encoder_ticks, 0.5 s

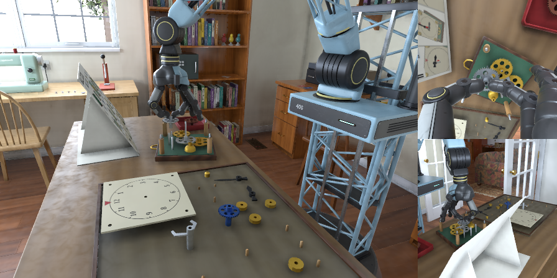R joints -5 31 -30 111 23 44 141, 627 -193 114, 2 1 -100, -100 -2 -2, 5, tips 0 -17 158, 30 95 176, 0 11 160, -30 98 175. Torso joints 475. Base. Camera 912 663 396, -42 -83 -38, -89 45 2
1990,2398,1706,3309,2306,2546,3650,5,0,-17,158,30,95,176,0,11,160,-30,98,175,475,0,0,2048

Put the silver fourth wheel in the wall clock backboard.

1993,2406,1710,3314,2314,2532,3645,0,0,-12,155,30,95,176,0,3,156,-30,98,176,475,0,0,2048
